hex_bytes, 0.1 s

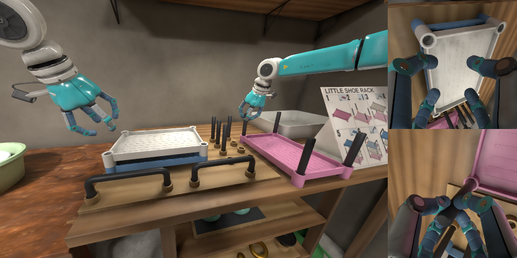R 244 149 580, -12 91 39, -44 30 -85, 13, tips 0 -13 122, 12 0 122, 0 14 122, -15 0 122. L -237 100 325, 9 87 49, -85 -18 49, 50, tips 0 32 123, 32 0 123, 0 -32 123, -32 0 123. Base. Head -21 20. Camera 280, 0 34 94, 100 0 0

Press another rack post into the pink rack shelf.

8027F17F0800800800FFF800800800800800800800800800800800800800800800800800800997800800800800800800800800800800800800800800800800800
